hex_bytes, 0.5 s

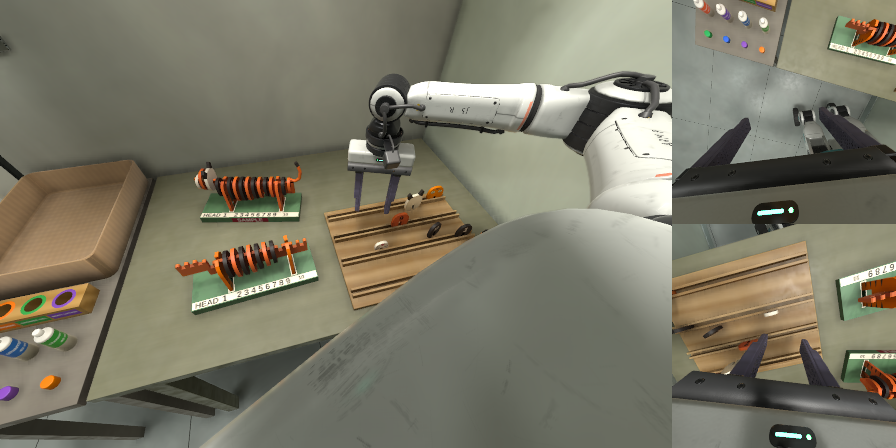R 89 443 439, -1 100 0, -99 -1 13, 60. L -399 245 -21, 0 100 0, 79 0 61, 128. Base. Head -38 49. Camera 588, 0 76 65, 100 0 0

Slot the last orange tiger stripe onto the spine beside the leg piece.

61A4949448068113DB870800800800800800800000800800800800800
